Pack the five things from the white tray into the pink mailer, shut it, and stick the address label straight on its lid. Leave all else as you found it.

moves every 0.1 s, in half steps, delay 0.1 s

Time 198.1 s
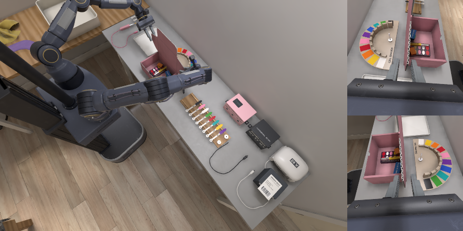C570 R513726409454567558578500562026e483652334 L465726470546567442421500438026e371660472

R497496498500500500496 L498498499500500500496
L498498499
R498498499
L496498500500500500496
L497498498500500500496
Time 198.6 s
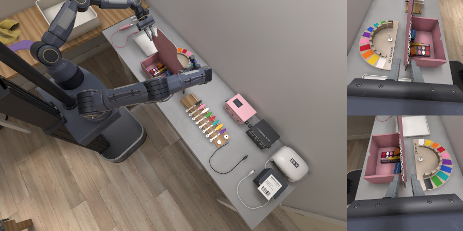C570 R513726409454567558578500562026e483652334 L465726470545567442421499438020e371660472

L498498499501500498496
L498498499501500498496
R498498499500500500496 L497498501500500500496
L497498501500500500496
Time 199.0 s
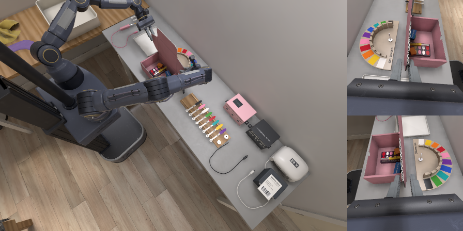C570 R513726409454567558578500562022e483652334 L465726470546567442421500438014e371660472

R497498501500500500496 L498500499500500500497
L497498498498500499497
R496498500500500500496
R497498498 L498498499500500500497
